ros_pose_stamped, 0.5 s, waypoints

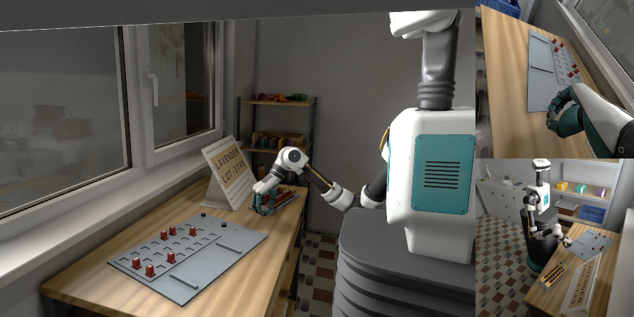R 462 -228 83, -1 0 -100, 66 75 -1, 14, tips 15 30 124, 23 59 125, 6 60 125, -10 41 61, -21 40 55. Base. Camera 134 749 544, 40 -88 -25, -91 -41 2
pose: {position: {x: 0.4625, y: -0.2278, z: 0.0832}, orientation: {x: -0.355, y: -0.935, z: 0.003, w: 0.002}}
gripper: {position: 0.0141}
thumb: {thumb_x: 0.0153, thumb_y: 0.0305, thumb_z: 0.1241}
index: {index_x: 0.0232, index_y: 0.0593, index_z: 0.1252}
middle: {middle_x: 0.0060, middle_y: 0.0598, middle_z: 0.1255}
ring: {ring_x: -0.0097, ring_y: 0.0410, ring_z: 0.0608}
little: {little_x: -0.0215, little_y: 0.0403, little_z: 0.0549}
base: {forward: 0.0000, left: 0.0000, turn_left: 0.000}

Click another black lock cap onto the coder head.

pose: {position: {x: 0.4577, y: -0.3619, z: 0.0832}, orientation: {x: -0.357, y: -0.934, z: 0.002, w: 0.001}}
gripper: {position: 0.0000}
thumb: {thumb_x: 0.0143, thumb_y: 0.0355, thumb_z: 0.1231}
index: {index_x: 0.0231, index_y: 0.0576, index_z: 0.1245}
middle: {middle_x: 0.0059, middle_y: 0.0575, middle_z: 0.1246}
ring: {ring_x: -0.0097, ring_y: 0.0420, ring_z: 0.0596}
little: {little_x: -0.0213, little_y: 0.0402, little_z: 0.0544}
base: {forward: -0.0004, left: 0.0002, turn_left: 0.000}
